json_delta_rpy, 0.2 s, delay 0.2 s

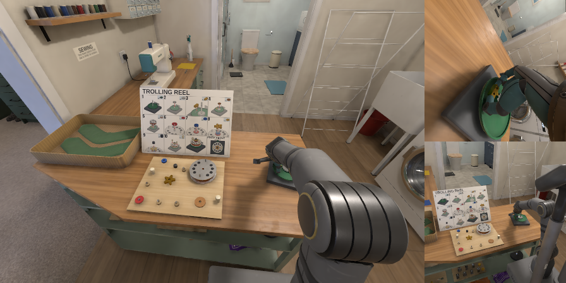R 514 -69 36, -5 -28 -96, 97 -24 2, 14, tips 16 20 91, 15 56 91, 5 38 53. Base. Camera 24 166 567, 76 7 -64, 9 -100 0

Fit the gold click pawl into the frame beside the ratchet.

{"arm": {"position": {"x": 0.1, "y": -0.3, "z": 1.7}, "grip": 0.00, "thumb": {"thumb_x": -1.4, "thumb_y": -0.1, "thumb_z": 0.0}}}
